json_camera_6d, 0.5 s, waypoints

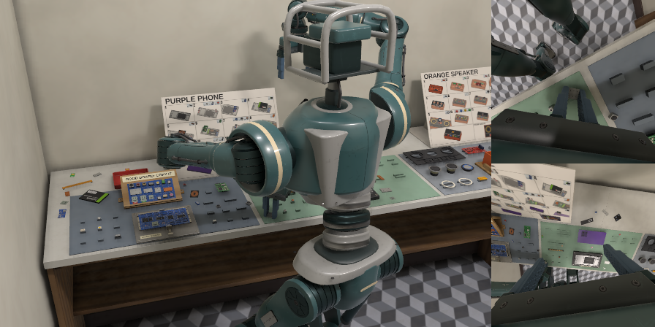R 165 -309 1768, -1 88 48, 81 -27 51, 110. L 79 159 1670, -1 88 48, -90 -21 38, 18. Base. Camera 953, 1 -88 -48
{"right": {"position": [0.165, -0.309, 1.768], "rotation": [-0.581, -0.393, 0.713, 0.814, -0.274, 0.512], "gripper": 0.110}, "left": {"position": [0.079, 0.159, 1.670], "rotation": [-0.437, 0.425, -0.792, -0.899, -0.213, 0.382], "gripper": 0.018}, "base": [0.000, 0.000, 0.000]}

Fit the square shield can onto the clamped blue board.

{"right": {"position": [0.166, -0.309, 1.768], "rotation": [-0.581, -0.393, 0.713, 0.814, -0.274, 0.512], "gripper": 0.110}, "left": {"position": [0.057, 0.133, 1.655], "rotation": [-0.323, 0.450, -0.833, -0.947, -0.159, 0.281], "gripper": 0.000}, "base": [0.000, 0.000, 0.000]}
